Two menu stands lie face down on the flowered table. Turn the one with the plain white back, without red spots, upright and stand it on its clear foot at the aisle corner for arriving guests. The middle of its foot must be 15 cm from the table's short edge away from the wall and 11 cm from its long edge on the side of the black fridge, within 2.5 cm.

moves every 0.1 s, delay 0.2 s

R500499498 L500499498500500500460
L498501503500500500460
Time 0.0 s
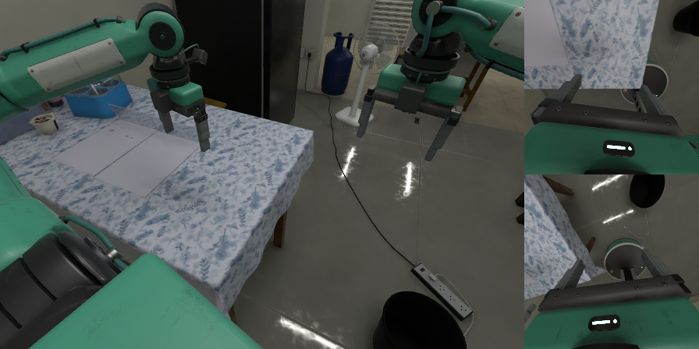C542 R559567345500600500580500441110e611526268 L457579369500600500580500440110e375547332

L494503511500501500460
L489507522501505501465
L484511533502509503500
L481513538502513505500
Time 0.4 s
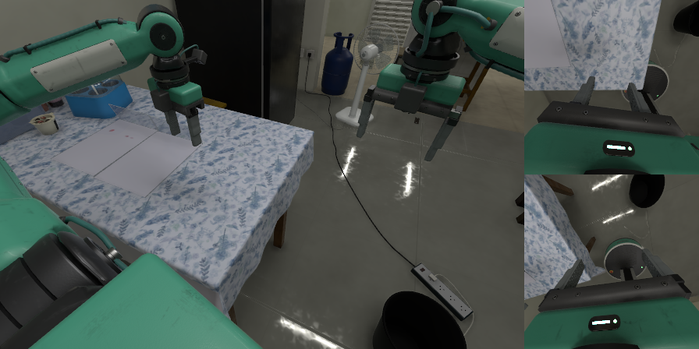C542 R559567345500600500580500441110e611526269 L455581374500600500579500438045e375548332

L481512538503517506500
L482511536503518506500
L482511536503518506500
L483512536503518506500
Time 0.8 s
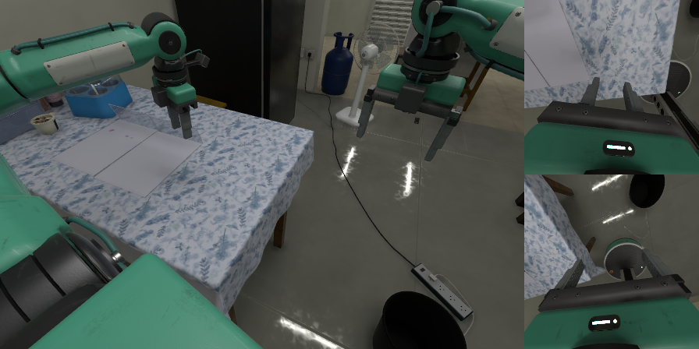C542 R559567345500600500580500441110e611526268 L448586389494600504565507425045e376542332

L483511536504519506500
L483511536503519506500
L483511537503519506500
L483511537503518506500
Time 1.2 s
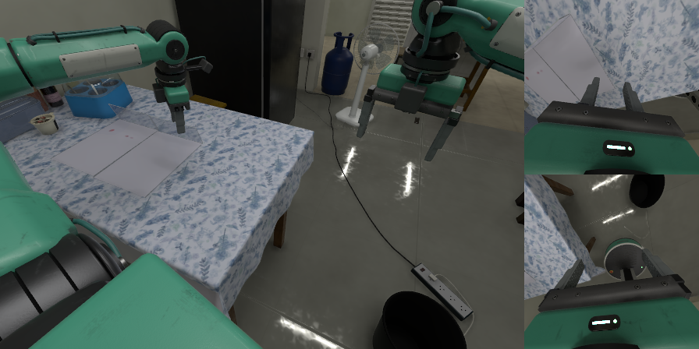C542 R559567345500600500580500441110e611526268 L440592406486598510539515409045e381534335

L483511536504518506500
L484511536504518506500
L484511537503519506500
L484511536503518506500
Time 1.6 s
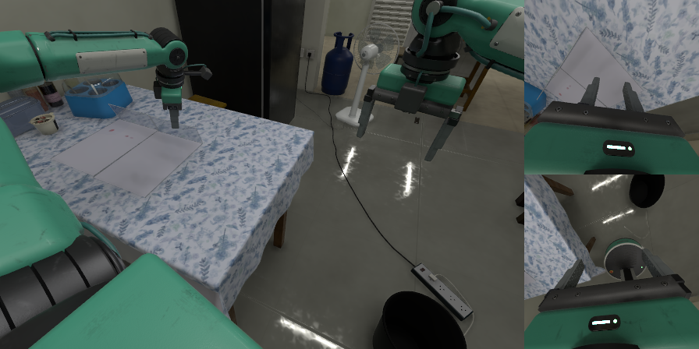C542 R559567345500600500580500441110e611526268 L433598422481596519512521403045e386530339

L484512536503518506500
L484513536504519506500
L485514536504519505500
L485519535503517505500
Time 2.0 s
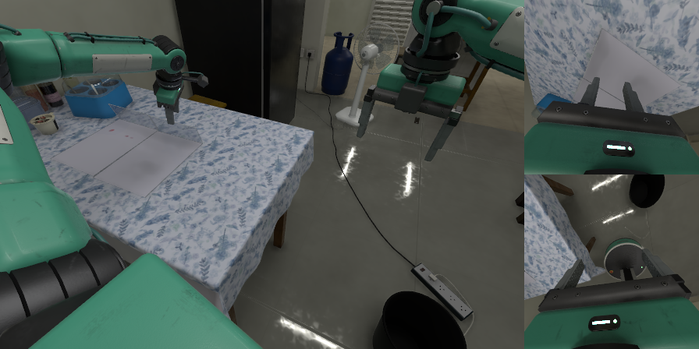C542 R559567345500600500580500441110e611526268 L426603438479594527484524404045e392530344

L485524533503515505500
L487525527502511503500
L492521517502506501500
L496513507
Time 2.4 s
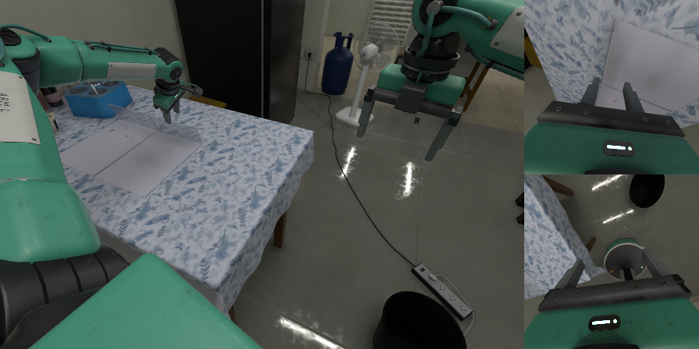C542 R559567344500600500580500441110e611526268 L420613452479592534463525411045e399533350

hold
L500499498500500500500
hold
L501499498500500500489
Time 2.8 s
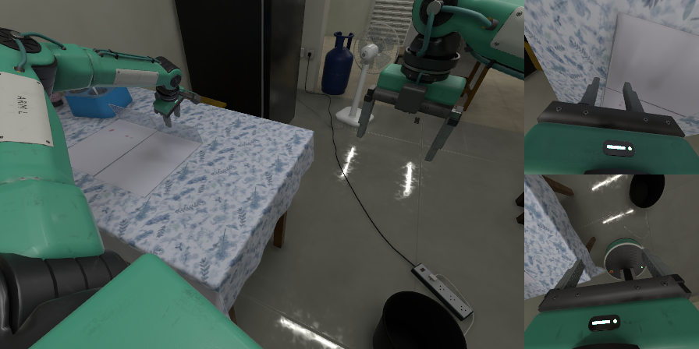C542 R559567344500600500580500441110e611526268 L419617455480591536461526412045e400535352

L500503501
L498510506
L496521511
L496530515500501500500
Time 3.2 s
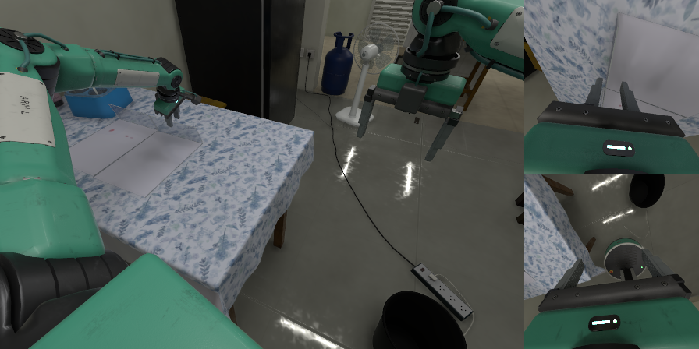C542 R559567344500600500580500441110e611526268 L418619456480591535461526412034e402536353

L496529514
L496523509e525510514
L497512504e522501510
Le514500506
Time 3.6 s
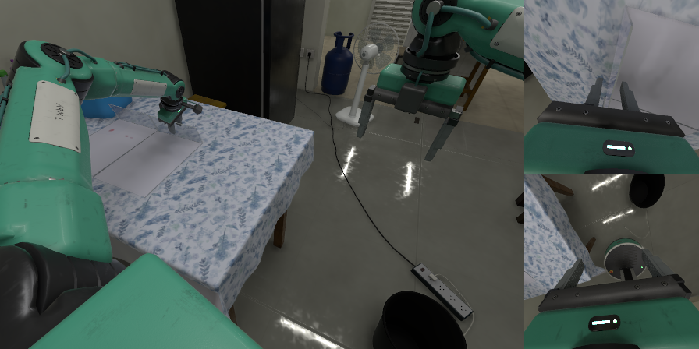C542 R559567344500600500580500441110e611526268 L417630462480591535460525412034e409541357

L499498498
L499498498501500500466
hold
L500498498
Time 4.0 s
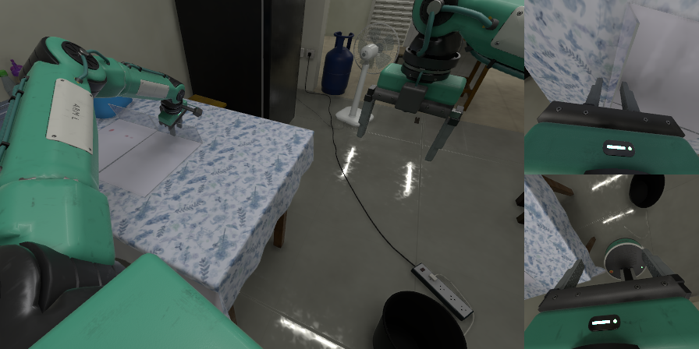C542 R559566344500600500580500441110e611526268 L416632463480591536460526412034e413541360

hold
hold
hold
hold
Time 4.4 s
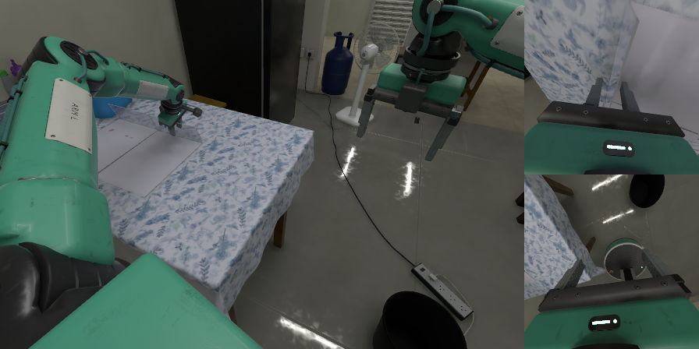C542 R559566344500600500580500441110e611526268 L416632463480591536460526412023e413541360

hold
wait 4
L501497497
L501496496
hold
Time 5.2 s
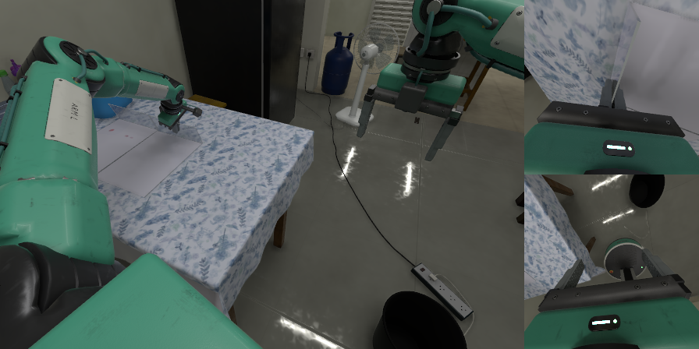C542 R559566344500600500580500441110e611526268 L416632463480591536460527412002e413540359

hold
L500497498499500501500
hold
L502494497
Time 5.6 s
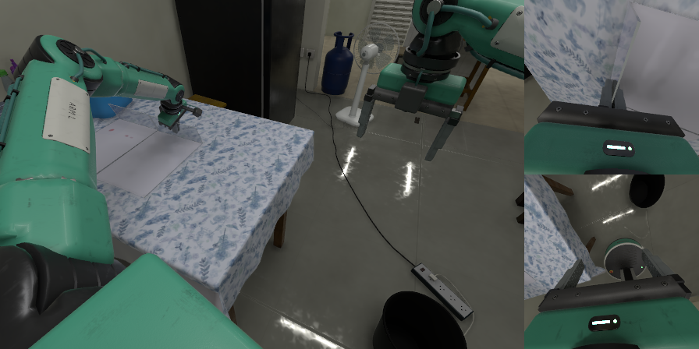C542 R559566344500600500580500441110e611526268 L416632462481591537460527412002e413540359

L505486495
L508479492498498500500
L511476489496492498500
L512479487493487496500
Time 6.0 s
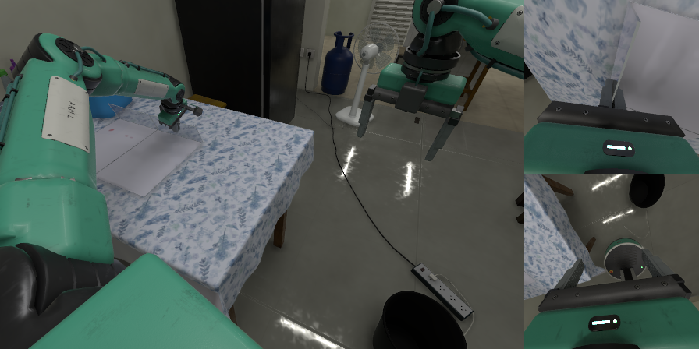C542 R559566344500600500580500441110e611526268 L417630462480591537460527412002e412539358

L512483486492485495500
L511488486492484495500
L511490485493483494500
L511491483493483494500
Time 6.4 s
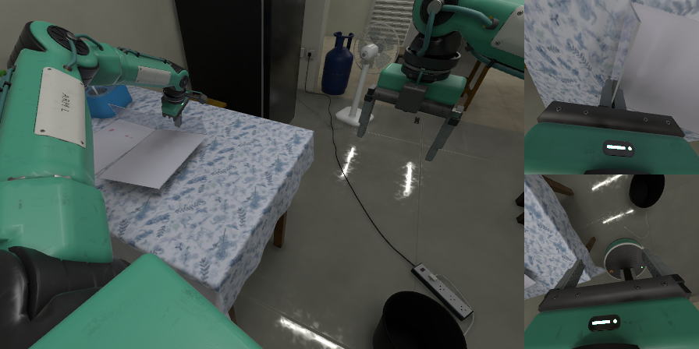C542 R559567344500600500580500441110e611526268 L422622457481595525480521404002e414534359

L511492482493483493500
L512493482493483493500
L512495482494484493500
L512495481494484493500e502498500
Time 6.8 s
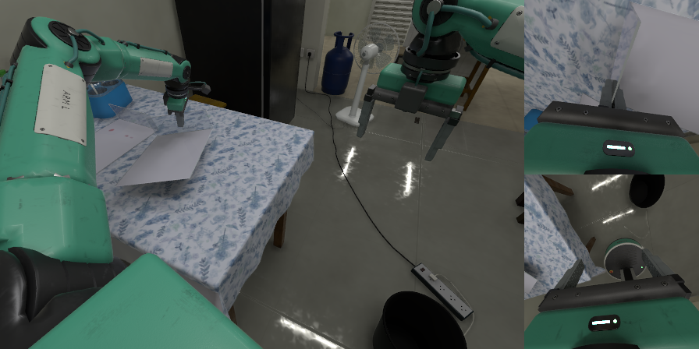C542 R559566344500600500580500441110e611526268 L426620452485598513504514401002e415533359

L512495480494483493500
R498499500501500500460 L513494481494483493500
R492500506502499501460 L513495481494483493500
R486501511505498502460 L513495481494483493500
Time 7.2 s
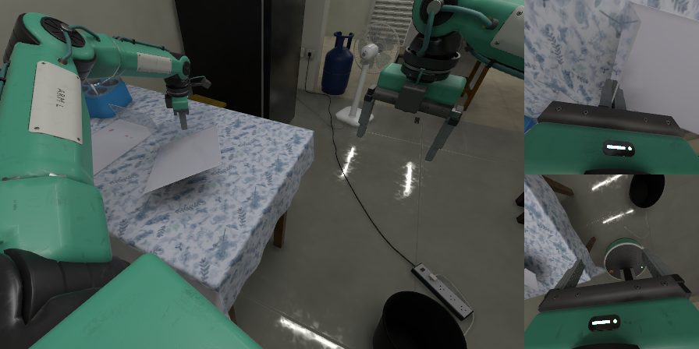C542 R559567344500600500580500441110e611526268 L432619445494600503529504405002e413532357

R481502515510496503461 L513495480494483494500
R480502516515495504500 L513494480494483494500
R481501517517495504500 L514493480494482494500
R483500516517494505500 L514493480494483494500
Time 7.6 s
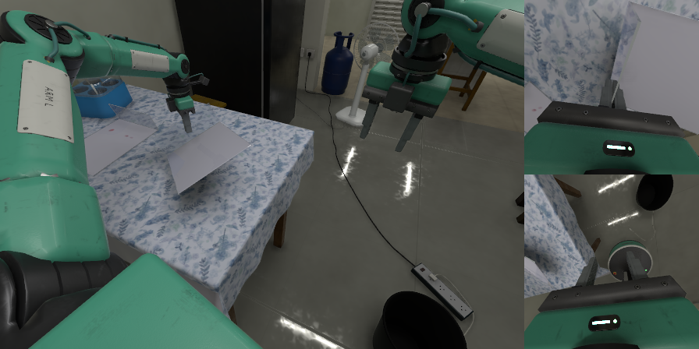C542 R553568350497599510583508444045e610528270 L438618437504600494556493417002e409530355

R482500516517494505500 L513494481493483494500
R482501516518494505500 L513495481492483494500
R481500516518494505500 L513494482492483494500e497499498
R481499516518494505500 L514494481492483494500
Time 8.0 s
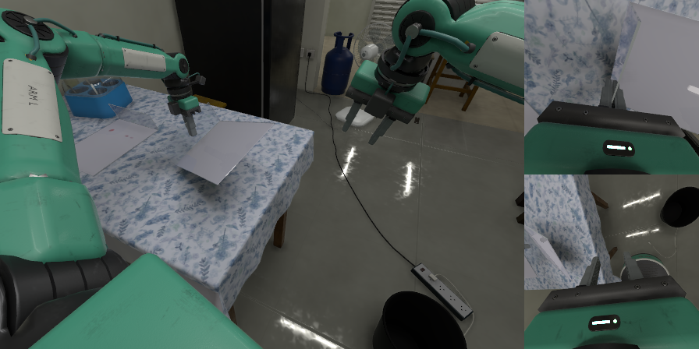C542 R545568358488594533586526456045e612532270 L443616430515598489574482436002e405530353

R482498515517494505500 L513494481492484494500
R482499515517494505500 L513494481492484493500
R482499516518494505500 L513494483492484493500
R481499516518494505500 L513494483492484492500
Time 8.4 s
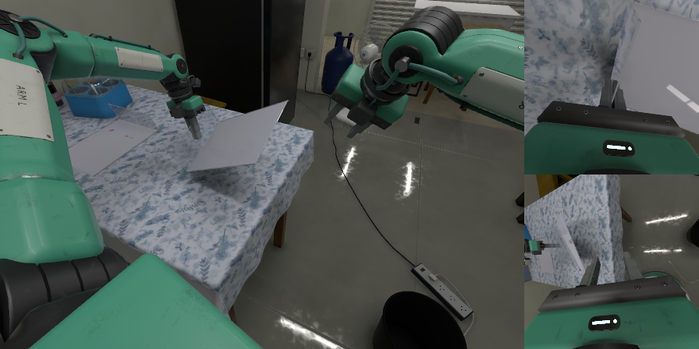C542 R538568364480583552587540470045e614536270 L448615423524596484585471456002e402529351

R482499515518494505500 L513494483492484492500
R482499514517494505500 L513493484492484491500e482515492
R482498515517493505500 L513493485493484491500e479519490
R482498515517493505500 L512494485493485490500e480519490
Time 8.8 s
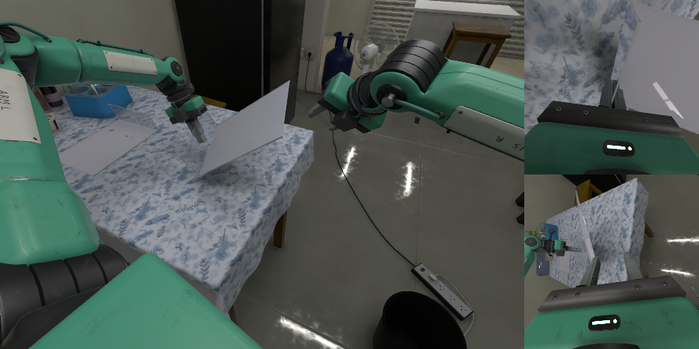C542 R530568372469566569585551489045e615543270 L454614417537591481589459482002e397530348

R483498515518494505500 L512494485494485489500e480517488
R484499515518495505500 L512493486494484489500
R483500516517494505500 L511493486495485490500
R484500516514495504500 L510493487496487491500
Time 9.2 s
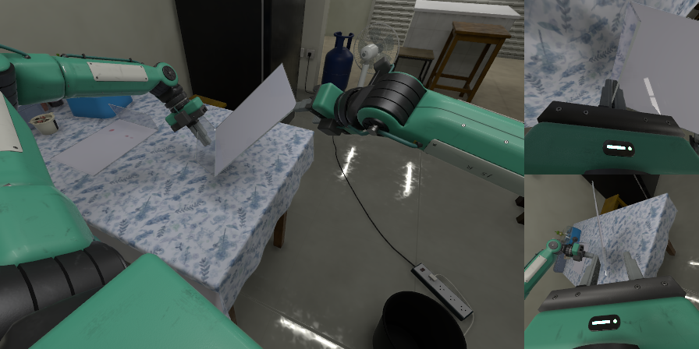C542 R523568379458545579581557511045e614554272 L459612411553583482585448507002e387538343

R486502516510497503500 L510494487498491492500
R490502512506498501500 L509495488499495494500
R496500506 L505496492500498496500
hold
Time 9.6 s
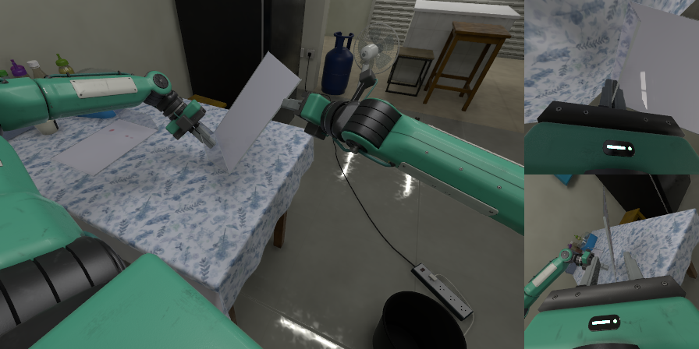C542 R516569386450526583577558528045e609565276 L463611407565575489575439527002e379548336

hold
hold
hold
hold
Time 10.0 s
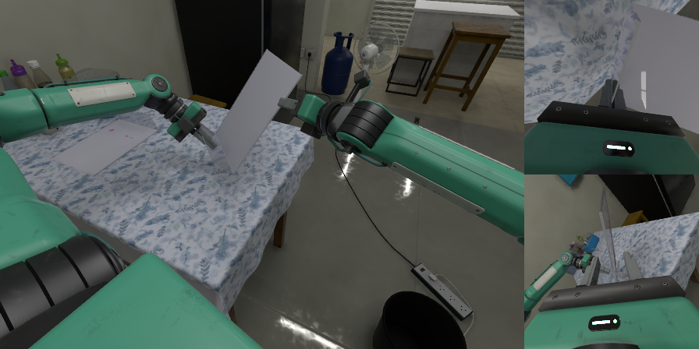C542 R515569388450524583576557530045e608566277 L465610405567573489573438528002e377552335

R499498497 L498497497
R499498496
hold
hold
R497500507500501501489
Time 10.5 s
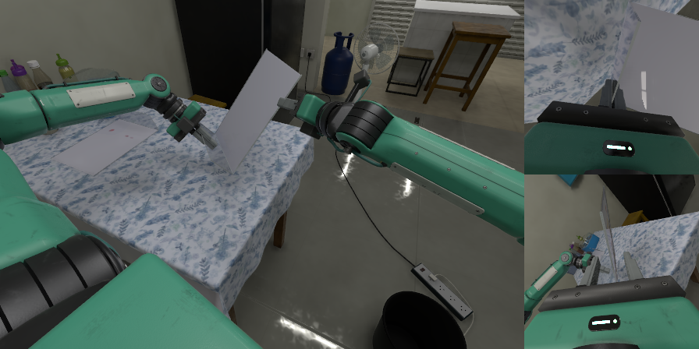C542 R515569388450524583576557530045e608566277 L464610405567573489573438528002e377553334

R492502516
R484505527499500502500
R481507533498500502500
R483506528 L499498497501500498500
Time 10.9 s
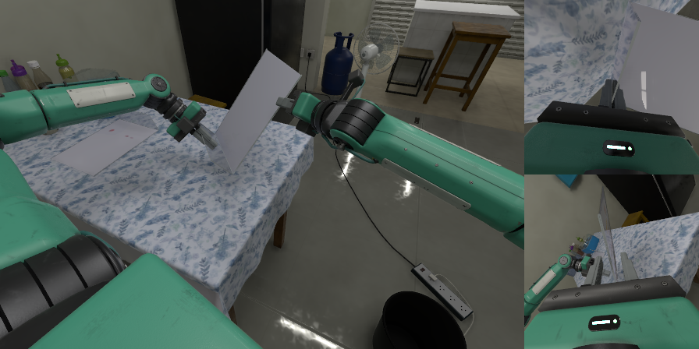C542 R511570395450524583575559529034e602566281 L464610405567574489573438528002e377553335

R489503518
R495500508
hold
R501499498
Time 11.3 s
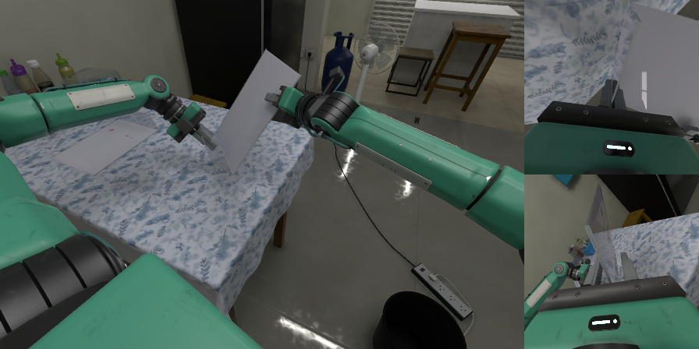C542 R506573404449525583575560528034e592562285 L465611405568573490572437528002e376554334

R500499498500501500466
hold
hold
hold
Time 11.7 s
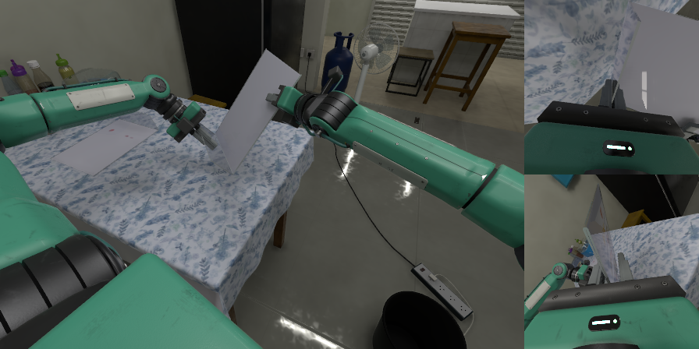C542 R506572404450525583575560527013e592563286 L464611405567573490573437528002e376555334

L500496498
hold
hold
L500497498501500499526
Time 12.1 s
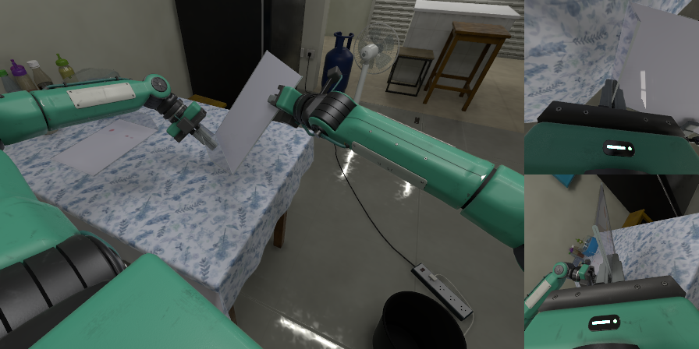C542 R505572404449524583575560528004e592563286 L464611405566574489573438528002e377553334

hold
hold
L499499497500500498500
L496495497500500499512
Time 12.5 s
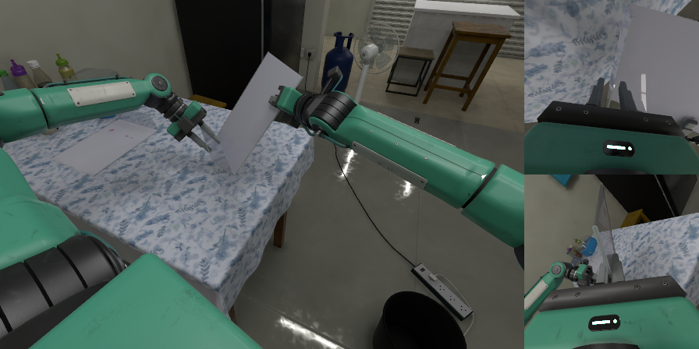C542 R506573404451526583576560526004e592562286 L465610405567574490573438528028e377553334

L491489498
L483479500e492537490
R501498498502499500500 L474470502e494536490
R503499499503498496500 L483468504500499502500e499502498
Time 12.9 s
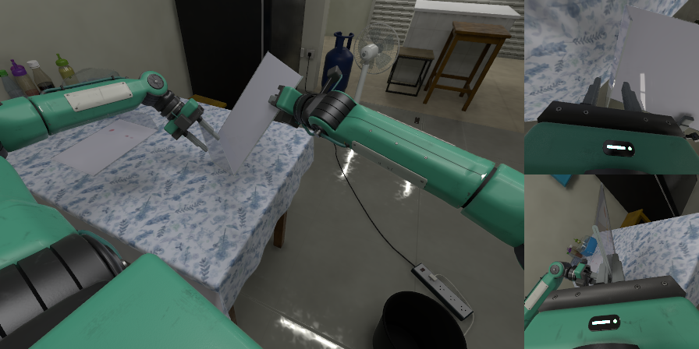C542 R506573404450526583576560527004e592562286 L462608406567573490573437528040e375557333

R506500500505497490500 L510471508501497504500e508446512
R510500501507497485500 L531476511502496505500e520415521
R512501501508497484500 L541482511501496505500e531420523
R510500502508496484500 L545482511501496505500e538437524
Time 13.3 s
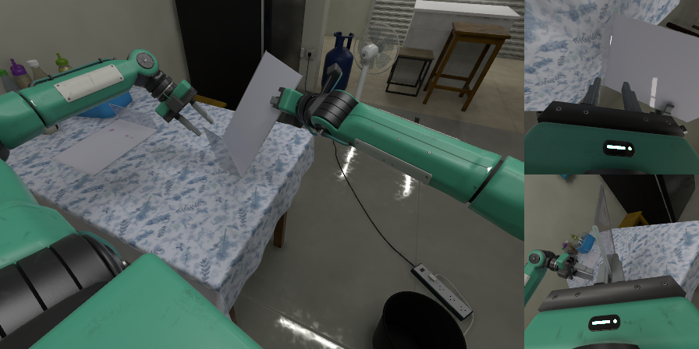C542 R508574405451528583582547533004e593556285 L463595410564576493574440530040e378549335

R509500502508496484500 L543480510501495505500e538451521
R509500502509496484500 L537475509501495505500e535460516
R509501501509496484500 L532471507501495504500e532466512
R509501501509496485500 L527468505501495504500e529468507
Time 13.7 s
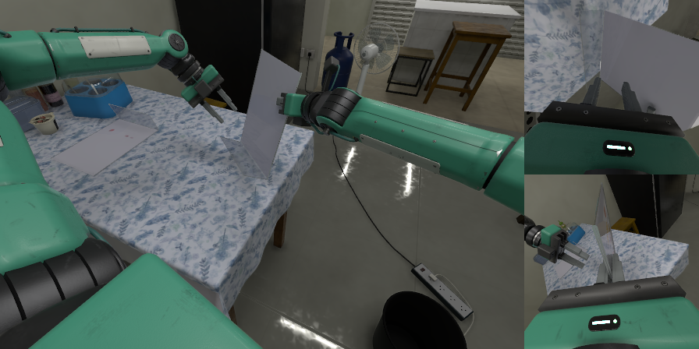C542 R512575407454531583589521541004e592548285 L480587415559581498576445535040e392527342

R509500501509496485500 L521466503501494505500e525471503
R509500501509496485500 L515463501501494505500e521473500
R509500501509496484500 L510462498501494504500e517475497
R509500501510496484500 L506462496500494504500
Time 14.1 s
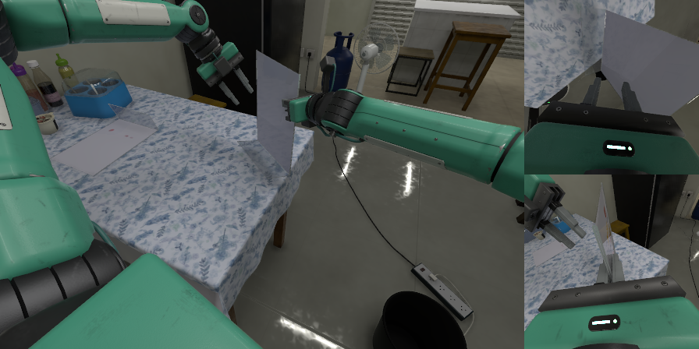C542 R515576408456531584588498547004e591544285 L488575417554584502577450540040e400517344

R509501501510496485500 L502463493500494505500
R509500501509497486500 L507464497500495504500e514482497
R508500501509497488500 L516467503500495504500e522489506
R506500501507498492500 L521474508e526494512
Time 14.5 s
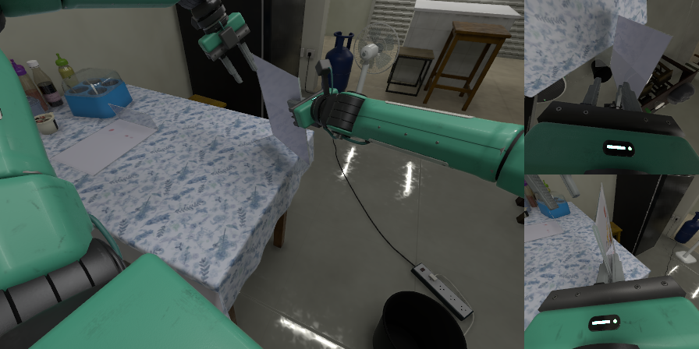C542 R519577410458530586582471550004e591543285 L491559416548587507576455546040e405506340

R504500500504499496500 L520483510500498501500e523501514
L513490507500499500500e516505513
L505495501
hold
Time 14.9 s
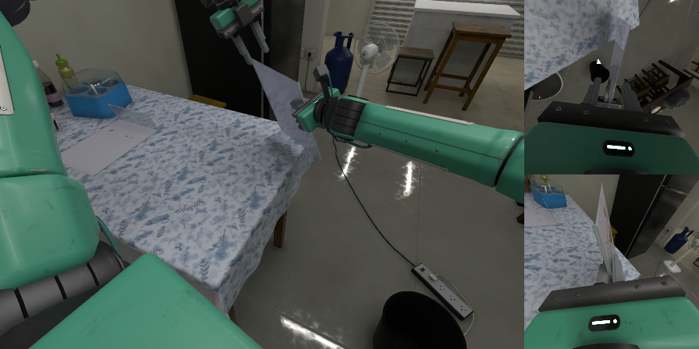C542 R521578410459528587577459549004e592545284 L499550420545589508576457550040e413504344

hold
hold
hold
L501499499
R501497498 L501499499
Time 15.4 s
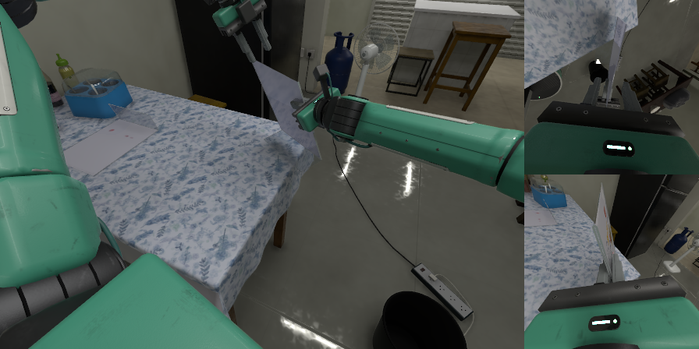C542 R521578410459528587577459549004e593545284 L499550420545589508575457550040e414504344

L501499499
hold
hold
hold
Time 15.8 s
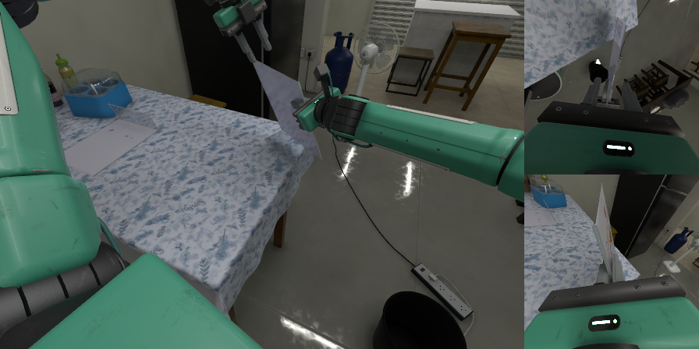C542 R521578410459528587577459549004e593545284 L499550421545589508575457550040e414504344

L504504498500500500494
L508510498
L513518498
L516524499499501501500e512511513
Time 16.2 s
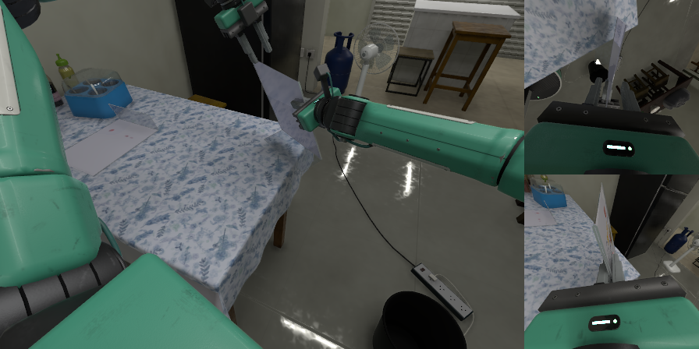C542 R521577410459528587577459549004e593545284 L500551421545589508575457550034e415504345

L517527499e511517516
L515526500
L511520499
L508512498
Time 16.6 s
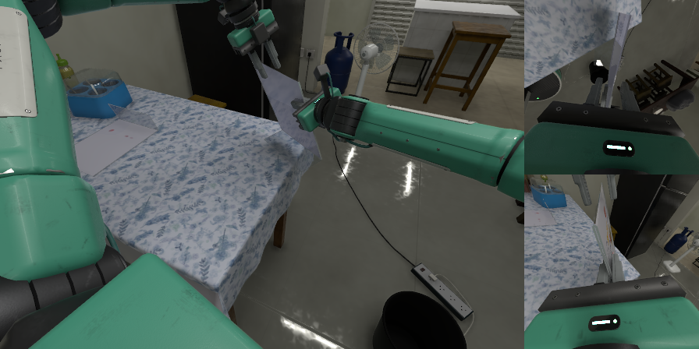C542 R521578410459528587577459549004e593545284 L507562421544589507576458549034e418508349

L504505498
hold
hold
L500498498500500500466
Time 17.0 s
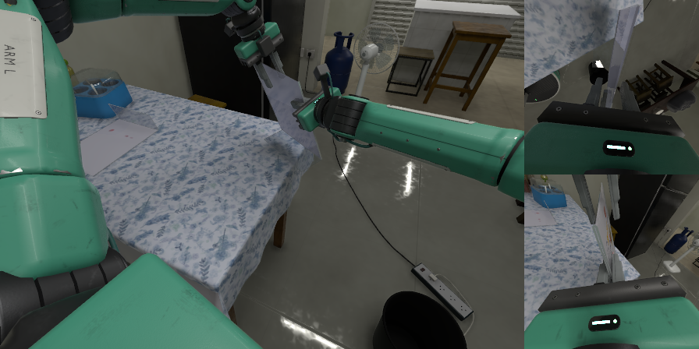C542 R521577410459528587577459549004e593545284 L510567421544589507576458549034e420510351

hold
hold
hold
hold
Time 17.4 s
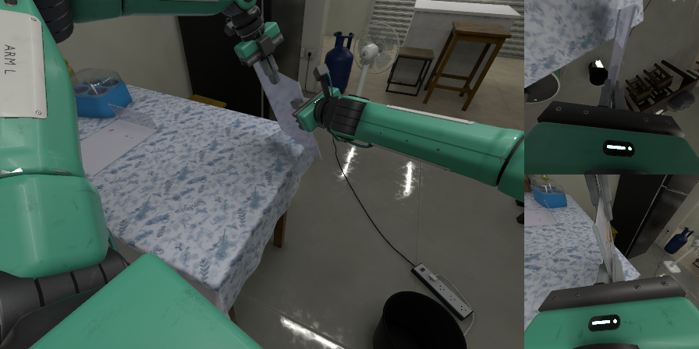C542 R521578410459528587576459550004e593545284 L510567421545589507576458550004e420510351

hold
R501497499501500500524
hold
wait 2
R502498494500500501517
